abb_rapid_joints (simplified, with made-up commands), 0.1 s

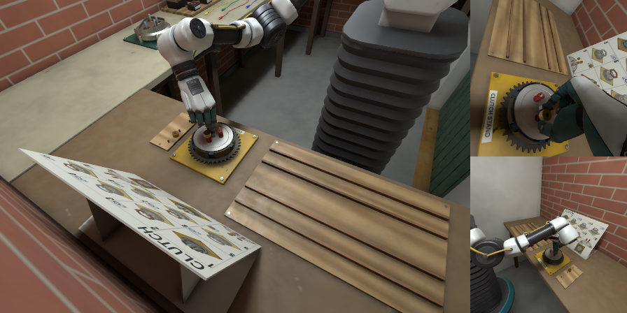R joints 34 34 74 64 -95 -62, 518 -386 86, 0 0 -100, 49 87 0, 12, tips 15 28 124, 15 67 126, 7 43 74, -10 40 66, -21 39 60. Torso joints 424. Base. Camera 917 -18 558, -53 -38 -76, -52 85 -6
MoveAbsJ [33.8,33.7,73.9,63.6,-94.5,-62.3], v10, fine, tool0;
g_MoveTo 12.4;
Set_thumb [14.6,27.6,124.4];
Set_index [15.1,66.8,125.9];
Set_middle [6.5,43.1,73.9];
Set_ring [-9.7,40.2,65.8];
Set_little [-21.5,39.4,59.8];
Set_torso [424.3];
Set_base [0.0,0.0,0.0];

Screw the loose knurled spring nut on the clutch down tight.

MoveAbsJ [38.2,32.3,67.9,63.5,-100.0,-72.7], v300, fine, tool0;
g_MoveTo 12.1;
Set_thumb [14.8,27.7,123.9];
Set_index [14.9,66.4,125.9];
Set_middle [6.5,43.5,73.5];
Set_ring [-9.8,40.1,65.5];
Set_little [-21.3,39.4,59.9];
